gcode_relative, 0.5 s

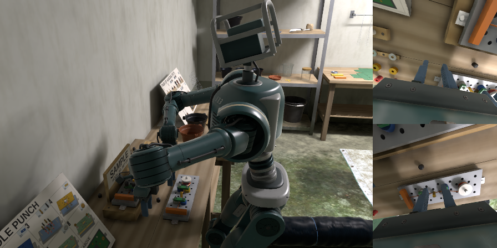R 308 49 88, -1 0 -100, -1 -100 0, 32. L 358 223 77, 0 1 -100, 0 -100 -1, 33. Base. Camera 50 1035 781, 17 -90 -40, -98 -18 -2

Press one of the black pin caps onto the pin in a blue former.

T1 G91 G1 X83.1 Y-106.0 Z0.1 A-0.4 B-0.2 C0.0 S31.9
T2 G91 G1 X2.0 Y-111.8 Z-27.5
